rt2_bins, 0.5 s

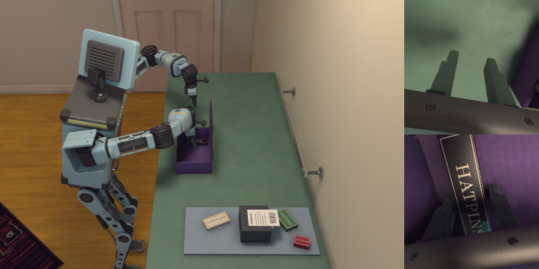R 485 103 18, 21 1 -98, 2 -100 0, 42. L 485 294 144, 13 -2 -99, 3 -100 2, 34. Base. Camera 543 -1541 1435, -1 77 -64, 100 0 -1

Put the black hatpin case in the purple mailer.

0 121 127 161 128 128 128 158 128 128 128 128 128 128 176 128 128 128
